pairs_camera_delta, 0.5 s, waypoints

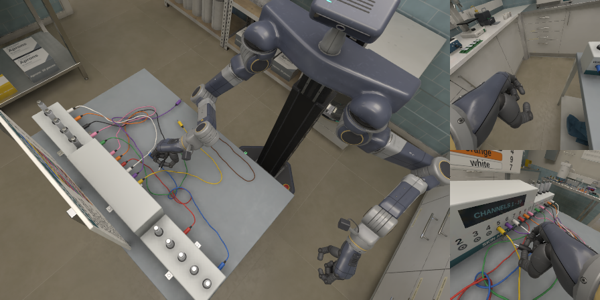R -241 57 970, -35 72 60, -91 -41 -4, 1, tips 17 35 106, 18 57 108, 7 45 63, -10 42 56, -22 42 51. L 296 364 810, -51 36 78, 13 -87 48, 10, tips 17 -29 107, 17 -65 108, 6 -43 74, -10 -40 66, -21 -39 60. Base. Camera 982, 10 -47 -88

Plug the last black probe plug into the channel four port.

R: position x=-20 y=+49 z=-10 rotation rx=-0.9 ry=+7.8 rz=+17.9 grip=-1 thumb thumb_x=+2 thumb_y=+12 thumb_z=-6 index index_x=+3 index_y=-12 index_z=-7 middle middle_x=+0 middle_y=+0 middle_z=+0 ring ring_x=+0 ring_y=+0 ring_z=+0 little little_x=+1 little_y=+0 little_z=+0 | L: position x=+0 y=+0 z=+0 grip=+1 index index_x=+0 index_y=+0 index_z=+0 middle middle_x=+0 middle_y=+0 middle_z=+0 little little_x=+1 little_y=+0 little_z=+0 | base forward=+0 left=+0 turn_left=+0.0
